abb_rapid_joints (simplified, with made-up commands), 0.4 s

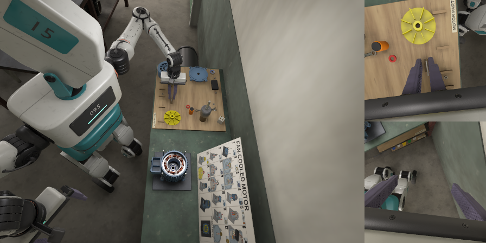R joints -4 122 36 116 -47 99 -139, 309 -315 358, 0 0 -100, 0 -100 0, 128. L joints 88 112 -95 138 90 -79 -33, 246 393 98, 7 -11 -99, -85 -52 0, 16. Torso joints 377. Base. Camera 556 -174 1019, -17 44 -88, 85 51 9
T_ROB_R: MoveAbsJ [-3.8,122.1,35.6,116.1,-47.4,99.2,-138.7], v10, fine, tool0;
T_ROB_R: g_MoveTo 128.0;
T_ROB_L: MoveAbsJ [88.0,111.9,-95.0,137.8,89.7,-78.6,-33.1], v10, fine, tool0;
T_ROB_L: g_MoveTo 15.5;
Set_torso [377.3];
Set_base [0.0,0.0,0.0];

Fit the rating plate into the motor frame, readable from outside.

T_ROB_R: MoveAbsJ [-3.8,121.9,35.5,116.4,-47.5,99.0,-138.6], v10, fine, tool0;
T_ROB_L: MoveAbsJ [87.6,117.6,-97.4,136.6,88.9,-76.9,-40.2], v80, fine, tool0;
Set_torso [378.3];
